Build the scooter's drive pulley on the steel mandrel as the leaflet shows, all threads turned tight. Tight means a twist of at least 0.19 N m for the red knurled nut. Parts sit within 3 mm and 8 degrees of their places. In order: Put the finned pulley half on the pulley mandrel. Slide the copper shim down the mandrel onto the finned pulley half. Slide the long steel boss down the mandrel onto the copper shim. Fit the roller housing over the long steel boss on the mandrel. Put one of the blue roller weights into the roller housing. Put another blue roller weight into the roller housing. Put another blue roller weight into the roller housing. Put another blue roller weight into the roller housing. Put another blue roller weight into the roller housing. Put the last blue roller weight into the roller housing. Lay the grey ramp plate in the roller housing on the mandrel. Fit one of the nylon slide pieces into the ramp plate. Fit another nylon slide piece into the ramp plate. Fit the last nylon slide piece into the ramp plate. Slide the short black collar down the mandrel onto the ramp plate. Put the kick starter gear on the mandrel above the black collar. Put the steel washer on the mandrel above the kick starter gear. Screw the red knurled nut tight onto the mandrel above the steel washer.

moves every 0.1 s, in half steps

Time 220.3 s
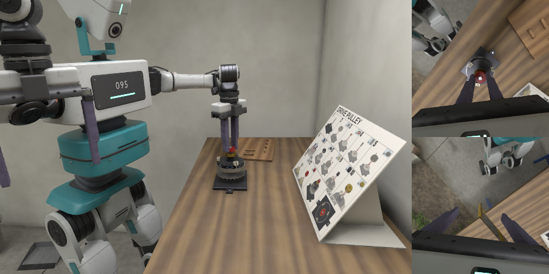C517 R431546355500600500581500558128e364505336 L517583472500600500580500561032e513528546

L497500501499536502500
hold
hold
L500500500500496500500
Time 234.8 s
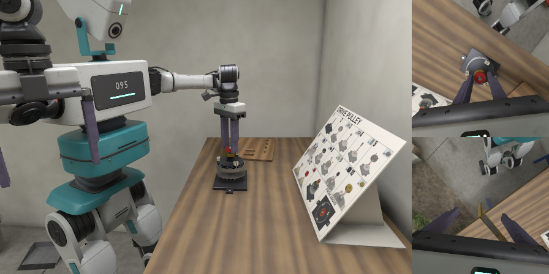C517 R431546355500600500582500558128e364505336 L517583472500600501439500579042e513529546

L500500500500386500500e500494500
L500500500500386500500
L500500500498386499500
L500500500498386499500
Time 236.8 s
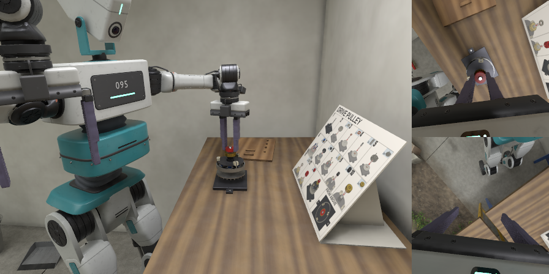C517 R431546355500600500582500558128e363505336 L517583472500600500588500453032e513529546

hold
hold
hold
L499500502500508500500
L499500502500516500500
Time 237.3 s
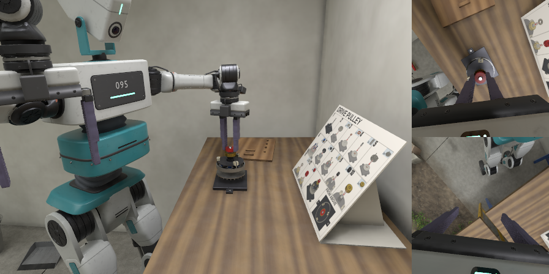C517 R431546355500600500582500558128e363505336 L517583472500600500587500450032e512529546

L500500500500526500500
L498500499500534500500
L500500500500492500500
hold
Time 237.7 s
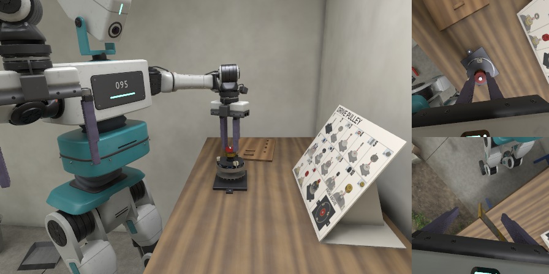C517 R431546355500600500582500558128e363505336 L517583472500600500585500447033e512529546

hold
hold
hold
L500500500500500500518
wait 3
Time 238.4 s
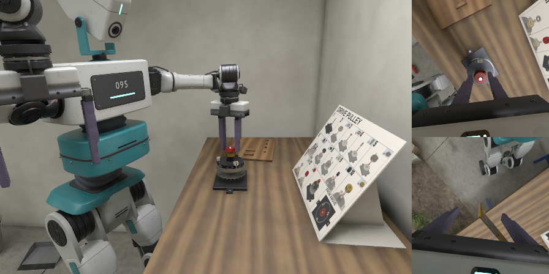C517 R431546355500600500582500558128e363505336 L517583472500600500585500448045e512529546

hold
hold
L500496500
L500488500
L499474502500498500500
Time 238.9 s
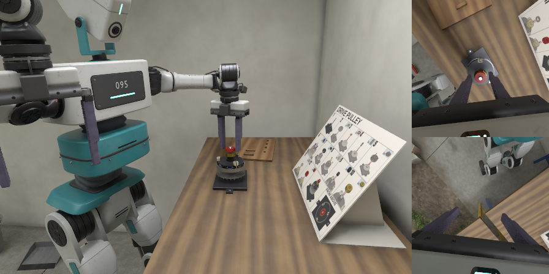C517 R431546355500600500582500558128e363505336 L517582472500600500585500448050e512529546

L501454507500494500500
L501440521500486500500e496468512
L502436548500472500500e484458539
Re502498501 L501438571500458500500e469462559
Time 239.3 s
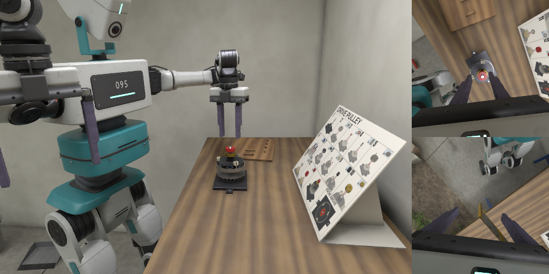C517 R431546355500600500582500558128e363505336 L517571476500600500589500455050e511522550

L501442580500452500500e462474564
L502446578502452501500e460474560
L502454569502456501500e462478550
L503464556500464500500
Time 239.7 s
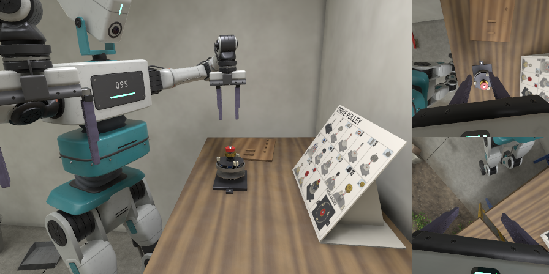C517 R431546355500600500581500558128e363505336 L518558495500600500600500493050e502517563

L503474538500478500500
L502486522502488501500
L500494509502494501500
hold
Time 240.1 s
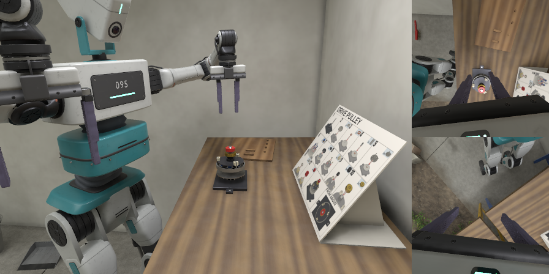C517 R431546355500600500582500558128e363505336 L518554500500600500600500505050e499516567

hold
hold
hold
hold
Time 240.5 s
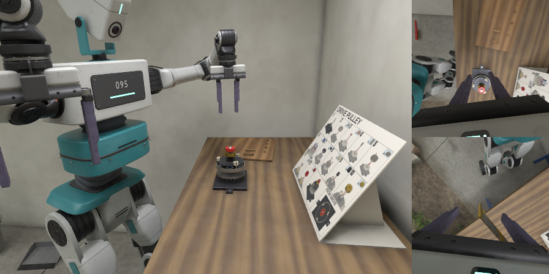C517 R431546355500600500582500558128e363505336 L518554500500600500600500505050e499516567

hold
hold
hold
hold
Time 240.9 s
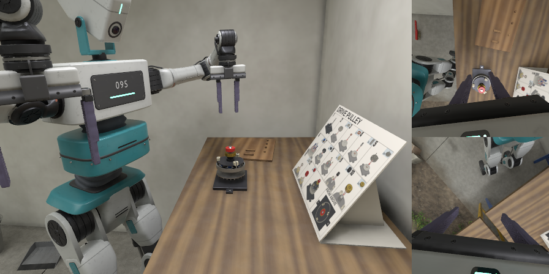C517 R431546355500600500582500558128e363505336 L518554500500600500600500505050e499516567

done
